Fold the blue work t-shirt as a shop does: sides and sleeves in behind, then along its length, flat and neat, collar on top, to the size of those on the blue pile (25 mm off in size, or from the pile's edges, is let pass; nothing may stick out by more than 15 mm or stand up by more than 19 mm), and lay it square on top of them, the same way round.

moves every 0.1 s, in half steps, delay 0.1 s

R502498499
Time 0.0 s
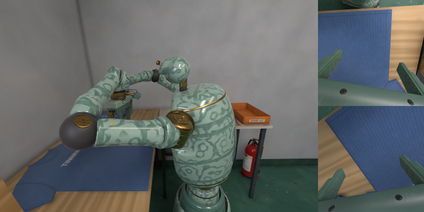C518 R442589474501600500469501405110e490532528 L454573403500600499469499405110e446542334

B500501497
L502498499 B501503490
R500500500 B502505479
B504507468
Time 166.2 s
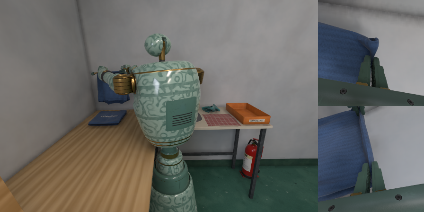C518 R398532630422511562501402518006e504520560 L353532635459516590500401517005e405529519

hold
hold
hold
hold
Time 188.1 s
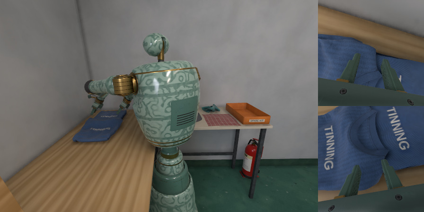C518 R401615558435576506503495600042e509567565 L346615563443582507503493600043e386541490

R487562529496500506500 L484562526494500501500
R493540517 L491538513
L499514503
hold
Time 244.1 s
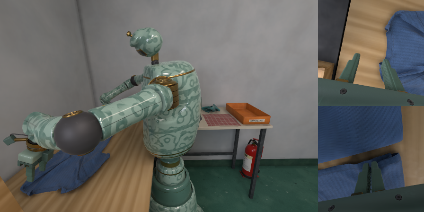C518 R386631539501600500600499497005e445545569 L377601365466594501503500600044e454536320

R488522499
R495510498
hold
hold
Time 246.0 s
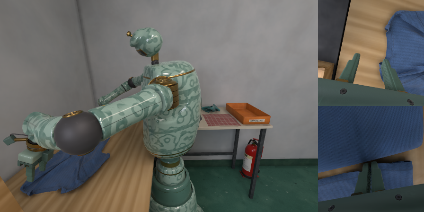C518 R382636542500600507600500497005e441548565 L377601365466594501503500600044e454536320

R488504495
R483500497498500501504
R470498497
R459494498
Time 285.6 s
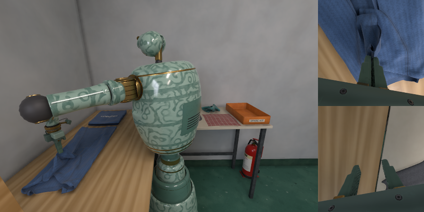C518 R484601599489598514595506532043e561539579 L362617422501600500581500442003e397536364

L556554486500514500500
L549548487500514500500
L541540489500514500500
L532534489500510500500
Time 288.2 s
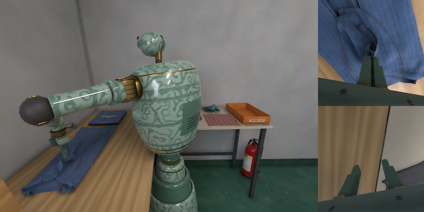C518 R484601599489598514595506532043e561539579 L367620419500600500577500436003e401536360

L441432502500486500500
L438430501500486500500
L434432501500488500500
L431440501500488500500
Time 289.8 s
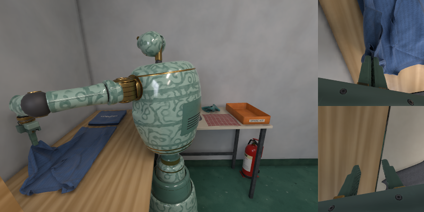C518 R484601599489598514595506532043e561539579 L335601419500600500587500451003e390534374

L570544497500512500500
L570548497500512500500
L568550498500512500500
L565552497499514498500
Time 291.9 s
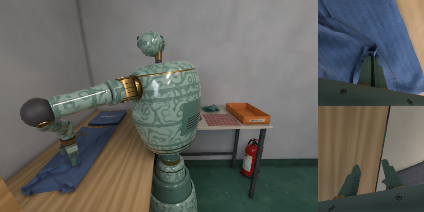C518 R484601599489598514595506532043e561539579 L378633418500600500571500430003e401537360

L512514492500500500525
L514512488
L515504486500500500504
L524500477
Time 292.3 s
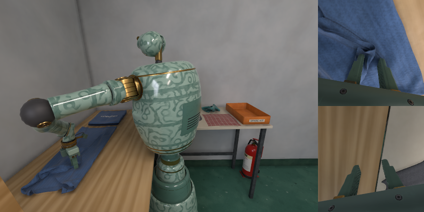C518 R484601599489598514595506532043e561539579 L380635416500600500571500430028e401538360

L533500468
L533500468
L529496472
L522480480
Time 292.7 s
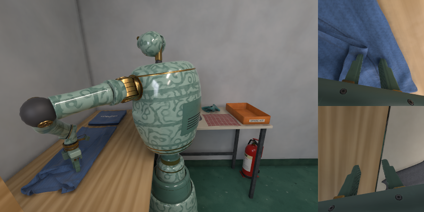C518 R484601599489598514595506532043e561539579 L386635410500600500571500430032e405535356

L513464487500500500503
L500460496500498500500
L489464501500494500500
L476456505500488500500e510500493
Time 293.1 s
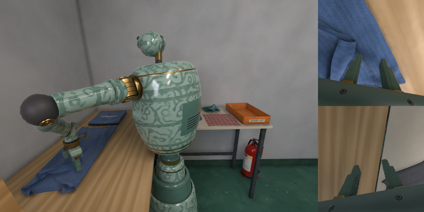C518 R484601599489598514595506532043e561539579 L389630408500600500572500430035e410532351

L465446511499482498500e506502495
L456444519500476500500
L451452527500470500500
L446458536500466500500
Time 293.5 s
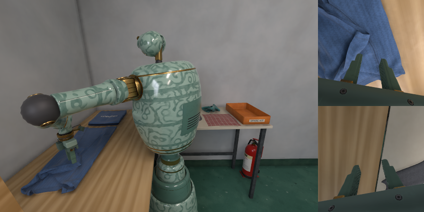C518 R484601599489598514595506532043e561539579 L382619410500600500579500439035e411532351

L446464544502464499500
L448468553500462500500
L451472558500462500500
L451476564500462500500
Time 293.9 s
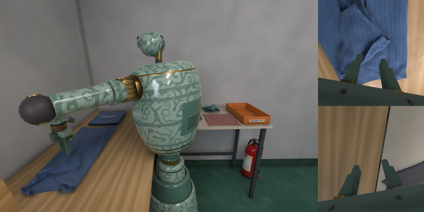C518 R484601599489598514595506532043e561539579 L371612419500600500592500462035e404534357

L451480569500462500500
L451482573501462502500
L454486574501462502500
L455492576503466501500e459504567
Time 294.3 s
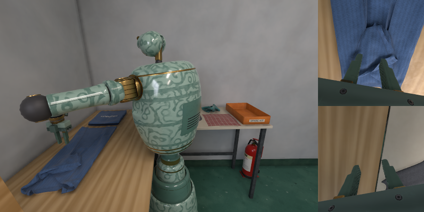C518 R484601599489598514595506532043e561539579 L361607433501600500599499489035e393536369

L456496578504470503497e464502567
L456498582507474505497
L458500587509478505500
L459500594512480505500
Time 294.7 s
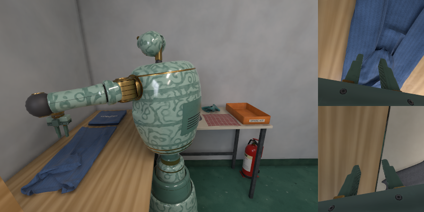C518 R484601599489598514595506532043e561539579 L351606450499600503599500512032e385538384

L461500597512480505500
L466500590510482506500
L474498578509486505500
L481500556506490504500
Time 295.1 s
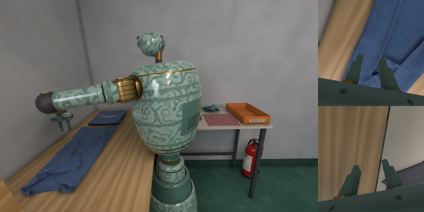C518 R484601599489598514595506532043e561539579 L344606470496599509596502526032e381540400

L487500538504494503500
L494500519
hold
L500498500503500501500
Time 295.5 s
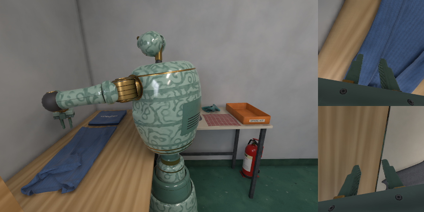C518 R484601599489598514595506532043e561539579 L341606479494599512595502531032e380541408

hold
hold
hold
hold
L501500497
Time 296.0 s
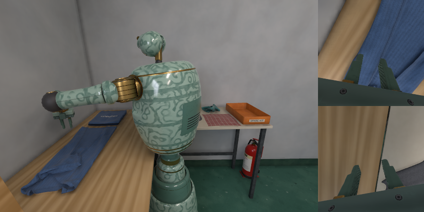C518 R484601599489598513595506532043e561539579 L341606479494599513595502531032e380542408

L504500498
L502500499
hold
hold
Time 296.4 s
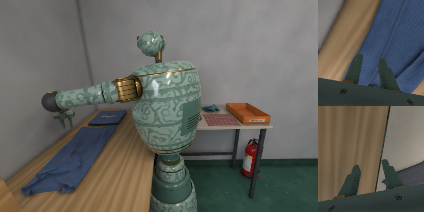C518 R484601599489598514595506532043e561539579 L341606479494599513595502531032e380542408

hold
L503502487498500501497
L503504474497502499493
L504508454497502499500
L507510437497504499493
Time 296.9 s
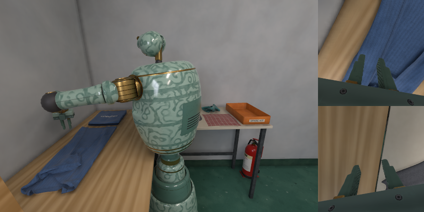C518 R484601599489598513595506532043e561539579 L341607476494599512595502531025e380542406

L508518418495504498500
L512522407494506496494
L514528406494506496500
L516532405494506496495
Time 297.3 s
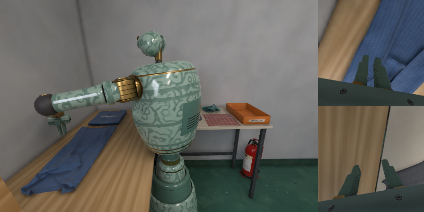C518 R484601599489598513595506532043e561539579 L343610461495599509596502528012e382541394

L517534409494506496500
L519536408494506496495
L519538412495508498500
L520540414495508498500
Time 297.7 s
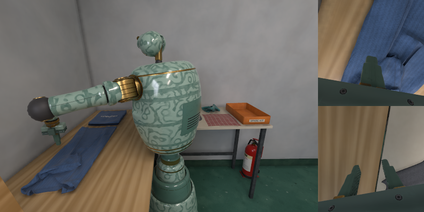C518 R484601599489598513595506532043e561539579 L346618441498600505597501523000e387542381

L522546418495508498500
L524550421496506497500
L524548430496506497500
L521540443497506499500
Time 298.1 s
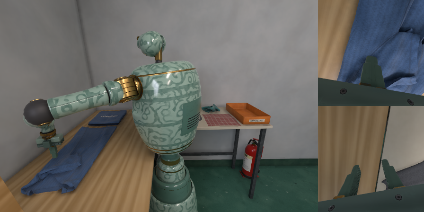C518 R484601599489598513595506532043e561539579 L350627424499600502598500518000e392541371

L516530461497504499500
L513520471
L516512470500502500500
L524506463500502500500
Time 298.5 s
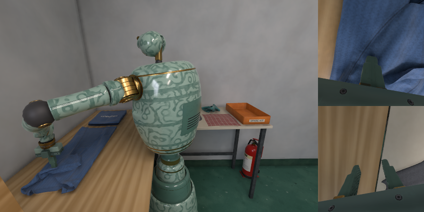C518 R484601599489598514595506532043e561539579 L353635415500600500599500515000e395541367

L530504461
L532502460
L535502463
L538502468
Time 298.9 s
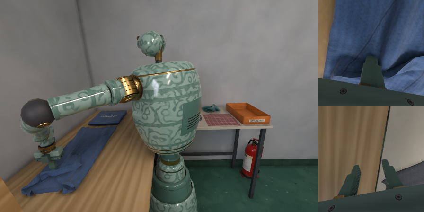C518 R484601599489598514595506532043e561539579 L359636407500600500599500514000e399538362

L539500485
L541500502
L542500517
L544500525
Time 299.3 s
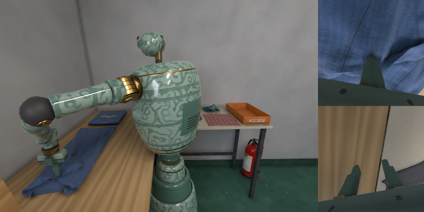C518 R484601599489598514595506532043e561539579 L367636403500600500599500514000e403536358

L545500529
L545500529
L545500529
L545500529
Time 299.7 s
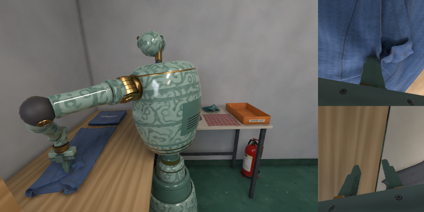C518 R484601599489598514595506532043e561539579 L376636409500600500599500514000e403535357

L545500524
L546500517
L548496507
L544492498
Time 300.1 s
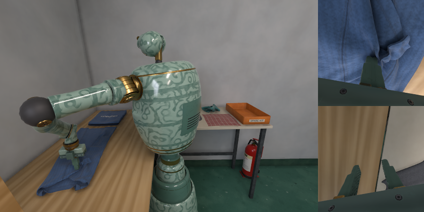C518 R484601599489598514595506532043e561539579 L386636414500600500599500514000e403536358

L526482498
L508474503
L495458512
L487446520500500500510
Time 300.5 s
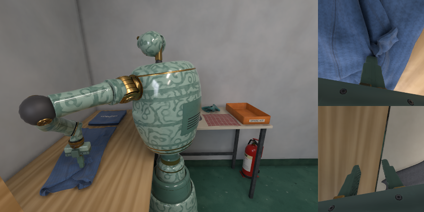C518 R484601599489598514595506532043e561539579 L391633414500600500599500514000e405534356

L480442532500498500507
L475446544502496499500
L463452556503496501505
L454458565504496503508
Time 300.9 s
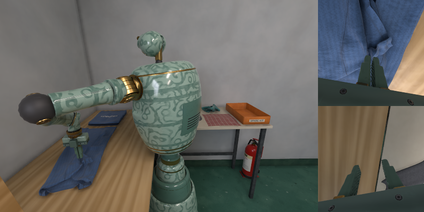C518 R484601599489598514595506532043e561539579 L388621420500600501599500516004e405533356

L450464576503494501500
L447466582503494501505e451524558
L443472584503494501500e449516568
L439474584504494503504
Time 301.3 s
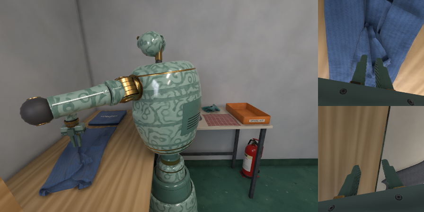C518 R484601599489598514595506532043e561539579 L378613435500600503598500519017e396538365

L441480583504494503500
L443484579504494503504
L444486577506494504500
L444488577509494505503
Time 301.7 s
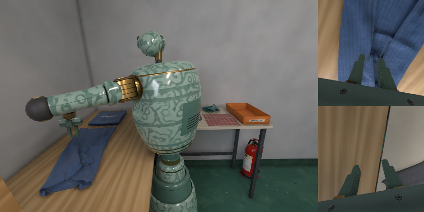C518 R484601599489598514595506532043e561539579 L365609453498600504597501523025e387541381

L443490575509494505500
L442492573507492505503
L448494566506492504500
L456496555506494504500
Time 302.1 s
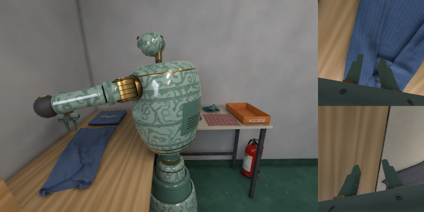C518 R484601599489598514595506532043e561539579 L354607469496599509596501528031e382543395

L468498538
L478500524504498503500
L489500510
L496500502
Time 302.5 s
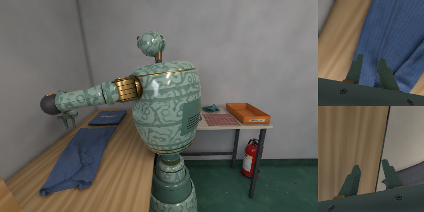C518 R484601599489598514595506532043e561539579 L347606478494599512595502531031e380544405

hold
hold
L511500490498504501500
L521500479498508501503
L537502462497514499500
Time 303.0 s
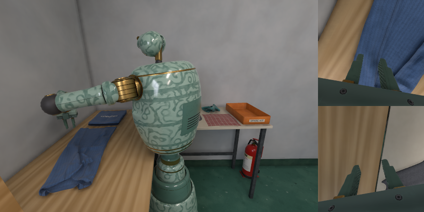C518 R484601599489598513595506532043e561539579 L347606478494599512595502531031e380544404

L550506448495520498500
L564512435492526497500
L572518424492530497500
L576520420492532497500
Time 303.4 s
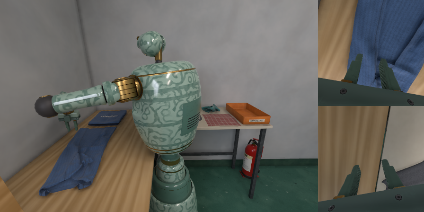C518 R484601599489598513595506532043e561539579 L356608468496599510598503517034e382543393

L576522423489534496500
L575526425489534496500
L571528427491532495503
L568530426492534497500
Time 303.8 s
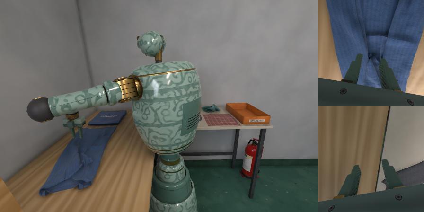C518 R484601599489598513595506532043e561539579 L371612452499600504600502494034e388541379

L567532429495536498500
L565538432497538499500
L562542436497538499500
L552540443497534499500
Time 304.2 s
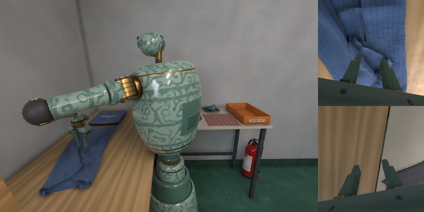C518 R484601599489598513595506532043e561539579 L385620437500600501595500469037e395540368

L541536453500528500500
L529528468500520500500
L521518479499512498500
L510508488499506498500
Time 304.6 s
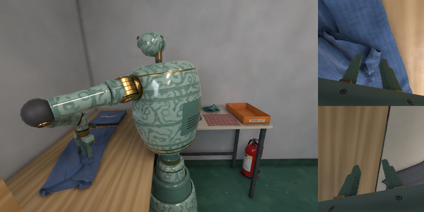C518 R484601599489598514595506532043e561539579 L394627427500600500586500450037e399538362

hold
hold
hold
L501516502500502500500
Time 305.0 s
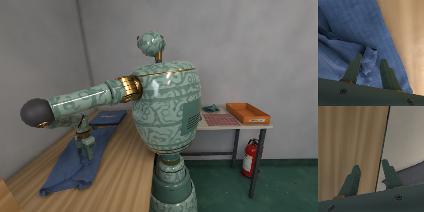C518 R484601599489598514595506532043e561539579 L395628426501600500585500447037e400538361

L502532504500506500500
L503540505500508500500
L502536504500506500500
L501522502501504502500
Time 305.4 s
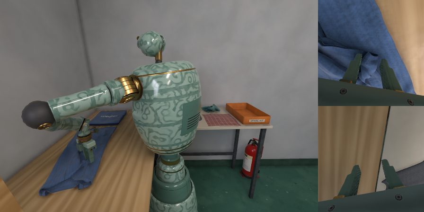C518 R484601599489598514595506532043e561539579 L396635427501600500583499444037e398541363

hold
hold
hold
hold
L500500500500500500493
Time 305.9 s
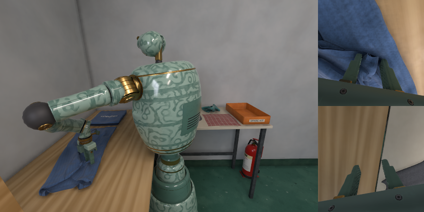C518 R484601599489598514595506532043e561539579 L396637427500600500582500443037e397542364

hold
hold
L502498499
L502498499500500500494
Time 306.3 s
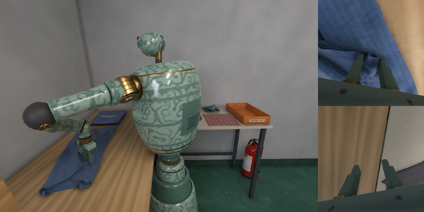C518 R484601599489598514595506532043e561539579 L396637427500600500582500443030e397542364

hold
L502500499
hold
L502500499500500500493
hold
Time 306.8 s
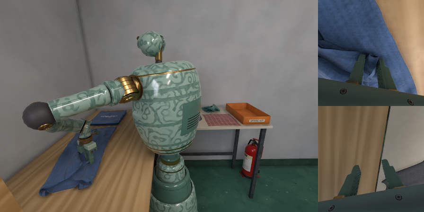C518 R484601599489598514595506532043e561539579 L396637427500600500582500443017e397542364

hold
hold
L502500499499500498494
hold
L500500500500500500500
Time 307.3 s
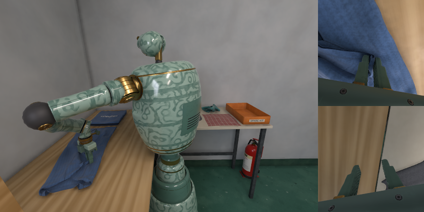C518 R484601599489598514595506532043e561539579 L396637427501600500582500443011e397542364

hold
L502500499500500500494
L502500499500500500494
hold
hold
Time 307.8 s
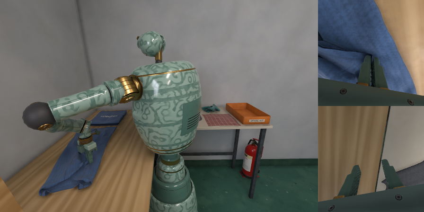C518 R484601599489598514595506532043e561539579 L396637427500600500582500443004e397542364

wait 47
L501498497
hold
L502500499
hold
L502500499
hold
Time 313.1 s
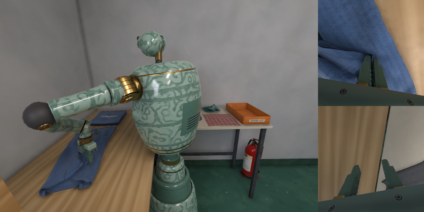C518 R484601599489598514595506532043e561539579 L397637426500600500582500443004e398542364

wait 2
L496482500
L488464499
L486456498
L486460498
